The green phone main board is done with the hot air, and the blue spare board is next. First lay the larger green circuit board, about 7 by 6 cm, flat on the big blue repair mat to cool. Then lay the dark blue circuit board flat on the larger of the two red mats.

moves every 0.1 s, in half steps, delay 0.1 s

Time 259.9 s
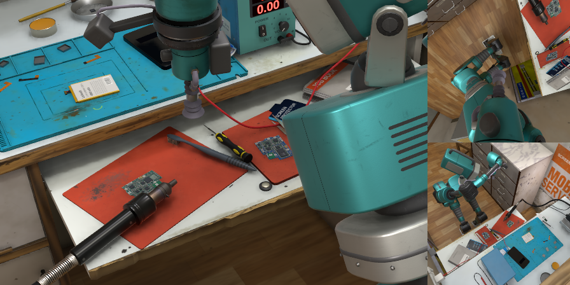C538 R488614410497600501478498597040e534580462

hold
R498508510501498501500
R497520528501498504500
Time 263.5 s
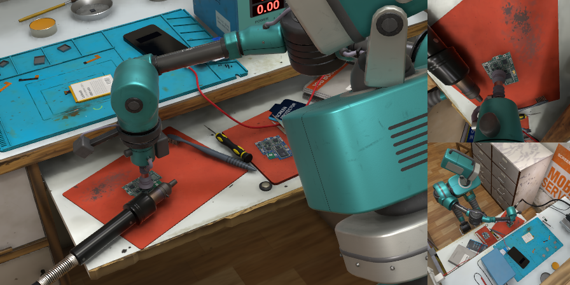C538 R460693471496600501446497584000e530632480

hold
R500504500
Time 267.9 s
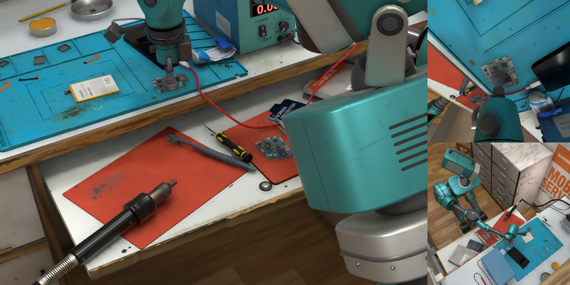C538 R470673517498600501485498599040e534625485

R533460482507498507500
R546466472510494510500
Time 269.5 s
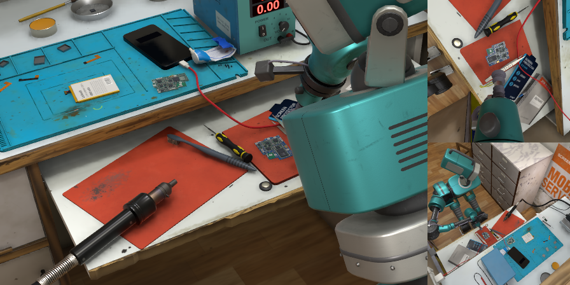C538 R522673485465589530473460588040e598613505

hold
hold
R487514510494500491500
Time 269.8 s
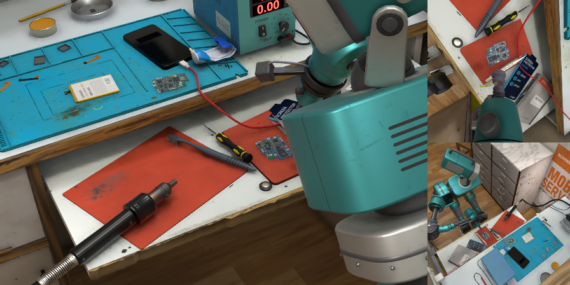C538 R522673485465589530473460588040e598613505

R474528517486500483500
R472536520480500480500
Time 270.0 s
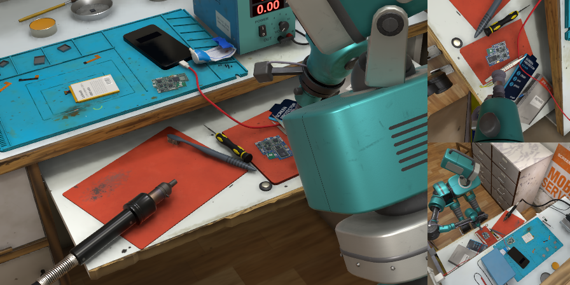C538 R521674486467590528472462588040e596613505

R476538518479500476500e458516505
R480540514478500474500e456518504
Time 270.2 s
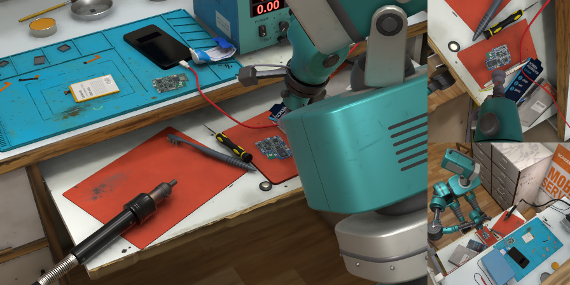C538 R518678488474594521470471591040e592616506

R483544511479500476460e458526502
R491544508483500480500
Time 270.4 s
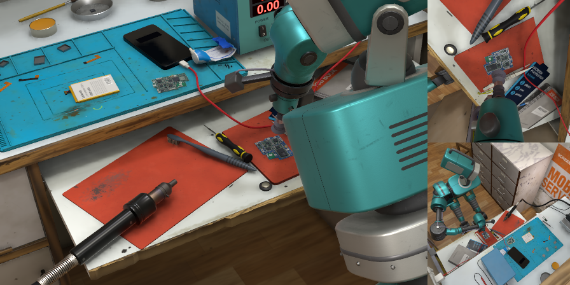C538 R515684490487598511467485593040e584619506

R494540506486500483500
R497530503
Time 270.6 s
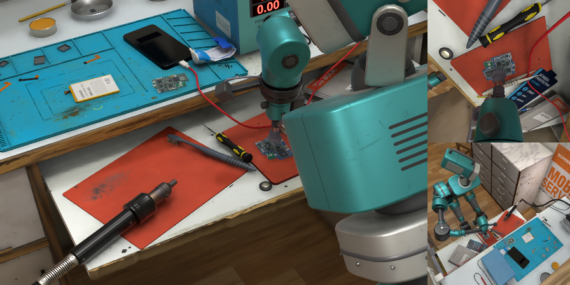C538 R514688491494600505466493594000e581622506

R500520500
R501514499500500500500
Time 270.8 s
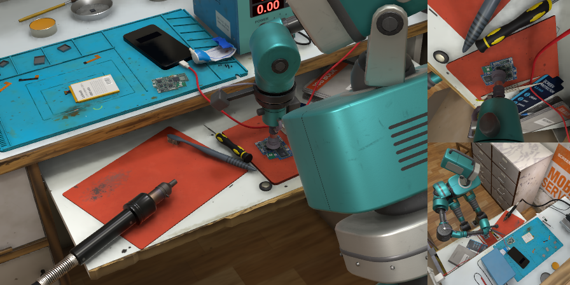C538 R514691491497600503466496594000e580623506

R500510500
hold
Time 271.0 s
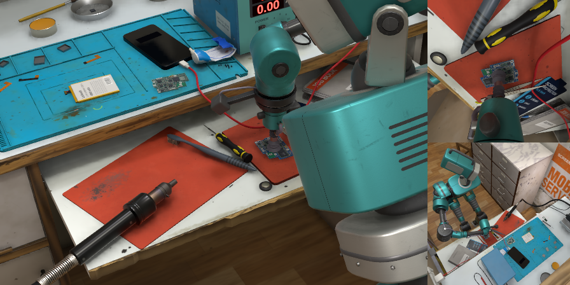C538 R514692491497600503466496594000e580624506

hold
R499488501
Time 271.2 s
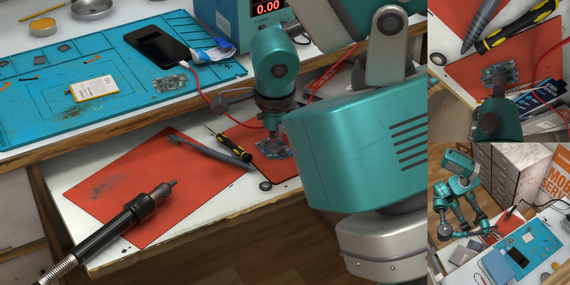C538 R514692491497600503466497594000e580624506

R494468500501500504500
R483446497503496509500
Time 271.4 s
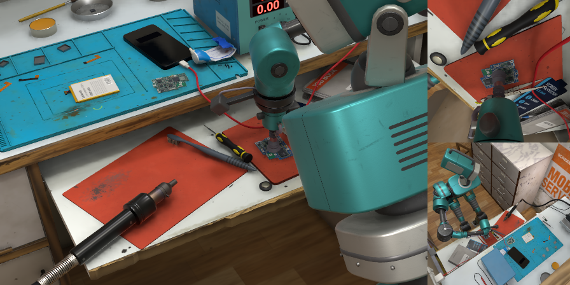C538 R514690491497600503466496594000e580623506

R469436491506492511500
R446440488508490517500
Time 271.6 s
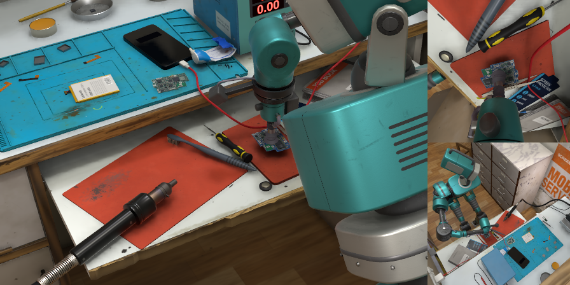C538 R511684491493600504464494593000e580620506

R427450485510488521500e459472493
R415468482512486524500
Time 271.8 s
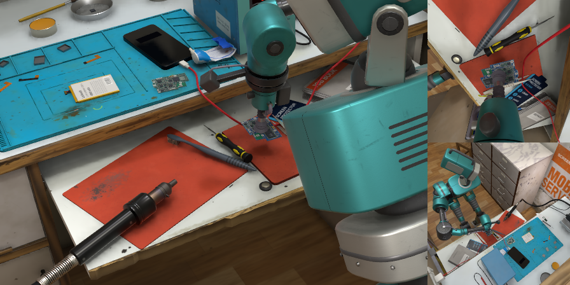C538 R505678489486599507461488591000e575617505

R408484481515484524500
R408498481515484524500
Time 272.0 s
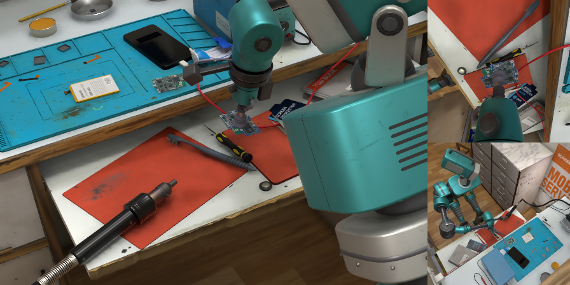C538 R495675487476597511457480588000e569616504

R408508481515486524500
R411514481513488521500
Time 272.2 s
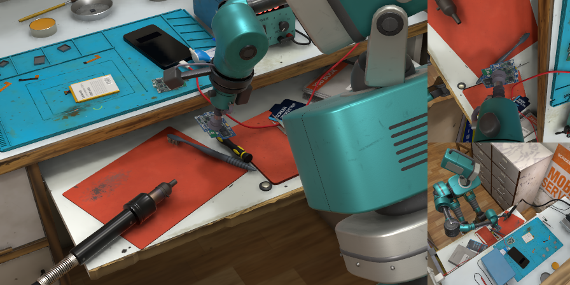C538 R485675485467593514454471584000e562617502

R418518482513490519500
R434516487510492516500
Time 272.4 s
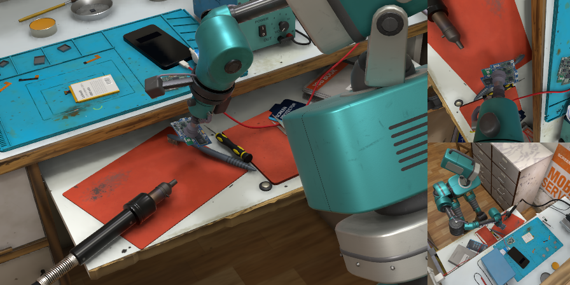C538 R475677482460590517453464581000e555620499

R452514491507496510500
R475508497504498504500
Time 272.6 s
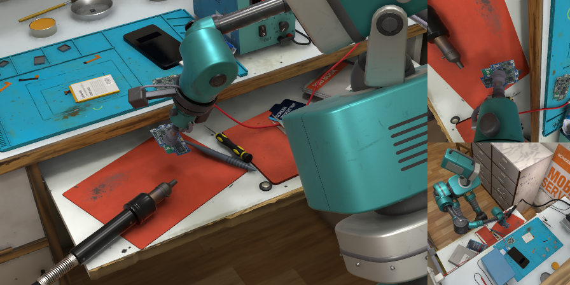C538 R468678481455587519453459578000e551621497

R493504499
hold
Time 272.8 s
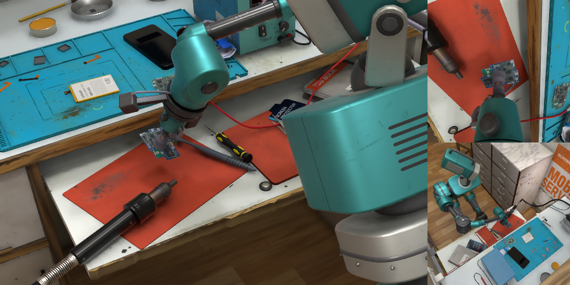C538 R466679481454587519453458578000e550622497

hold
R494512503494500489500
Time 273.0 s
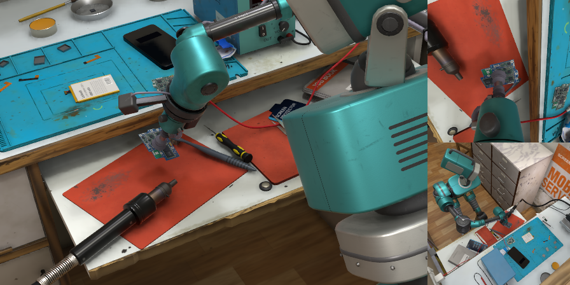C538 R466679481454587519453458577000e550622497

R489524506489500474500
R487528504488500470500
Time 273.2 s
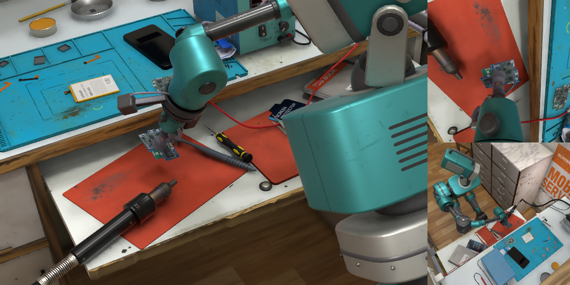C538 R465681481460590517451463579000e547624495

R491526503488500470500
R494524503488500470500
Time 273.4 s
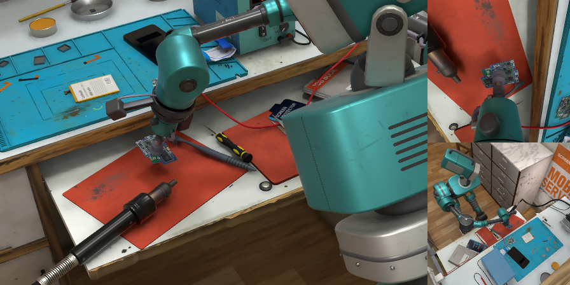C538 R464684482471595512447473580000e543626492

R494524503488500470500
R496526501488500470500
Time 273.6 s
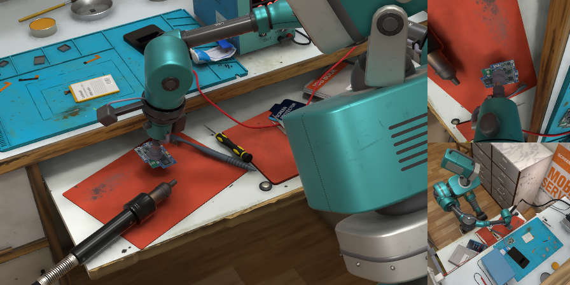C538 R464687482482598508444484581000e538629489

R497528500489500474500
R499524501494500486500
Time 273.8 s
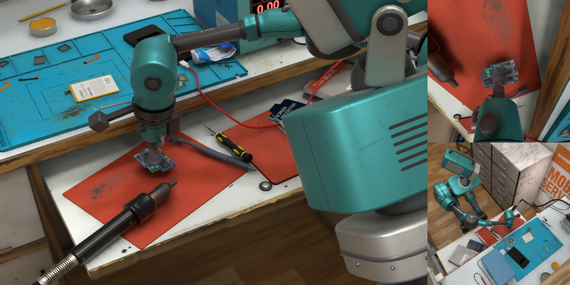C538 R463690482493600503443494582000e534632484

R500520500
R500514500
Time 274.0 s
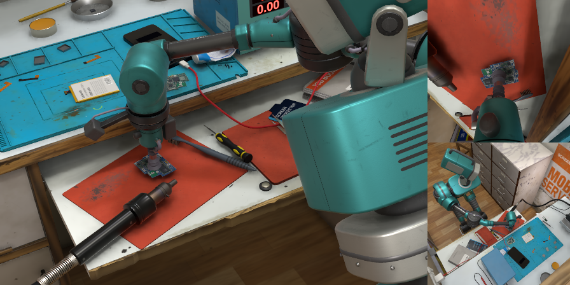C538 R463692482497600501443498582000e533633483

R500508500500500500530
R499506501
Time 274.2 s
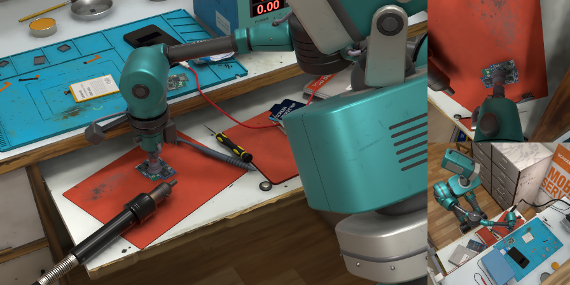C538 R463693482497600501443498582000e533634483

hold
hold
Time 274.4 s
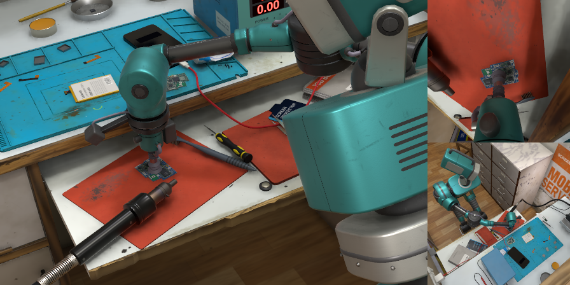C538 R463693482498600501443498582040e533634483

hold
R500500500
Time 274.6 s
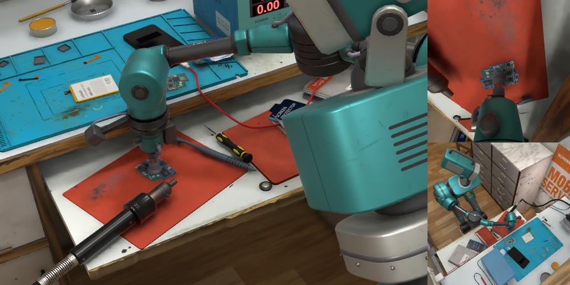C538 R463694482498600501443498582040e533634483

hold
hold
R503482500501500504500
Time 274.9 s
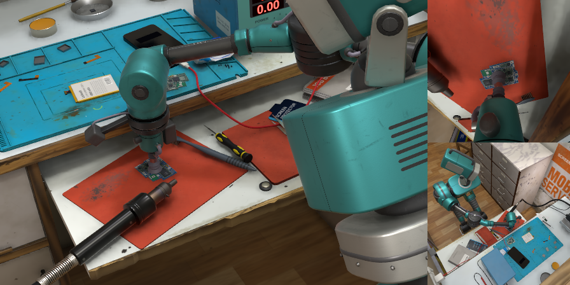C538 R463694482497600501443498582040e533634483

R504462499504500510500
R510450496508500517500
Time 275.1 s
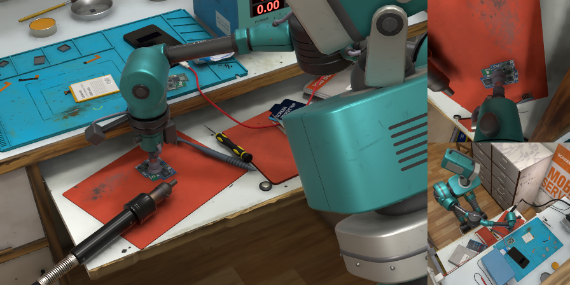C538 R463691482495600502443496582040e535631486

R516446493511500526500
R520446492512500530500
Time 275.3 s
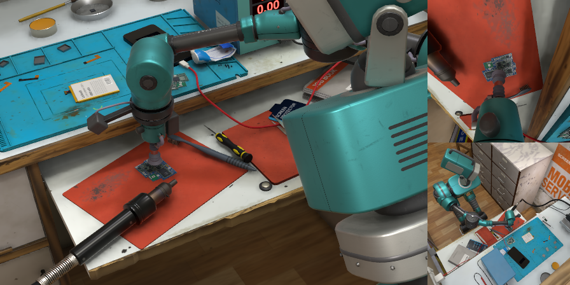C538 R465685481487599506443488581040e540627490

R521450490512500530500e549450533
R526452489512500530500
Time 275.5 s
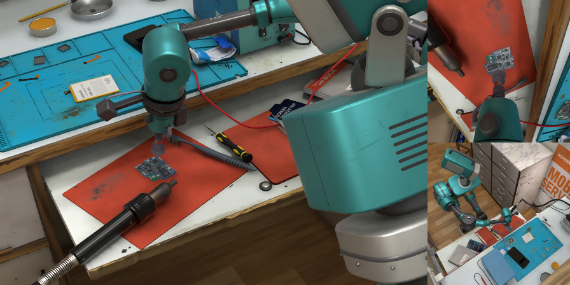C538 R467679480475596511445477581040e546621494

R530452488511500528500
R531458486510500524500
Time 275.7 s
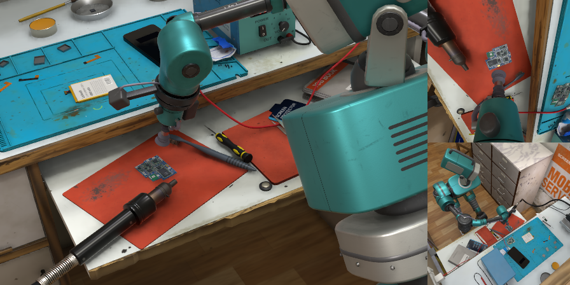C538 R470674479464592515449467579040e552616497

R527466488507500518500
R516480493504500510500
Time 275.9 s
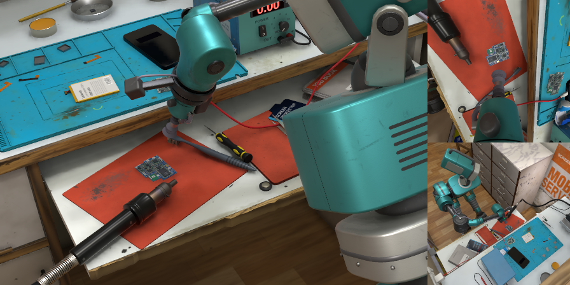C538 R473669478456588518452460578040e556613499

R506492497
hold
